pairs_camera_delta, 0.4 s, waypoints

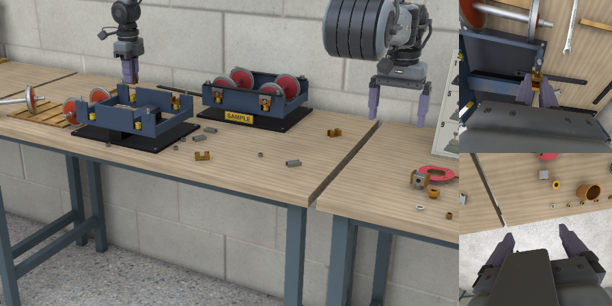R 365 -79 1281, 0 92 39, 88 18 -44, 94. L -312 -238 1861, 1 92 39, 47 -35 81, 19. Base. Camera 638, 0 -92 -39

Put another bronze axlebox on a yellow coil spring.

R: position x=+0 y=+0 z=+0 | L: position x=+1 y=+21 z=+8 rotation rx=+0.0 ry=+0.5 rz=+0.2 grip=-4 | base forward=+0 left=+0 turn_left=+0.0
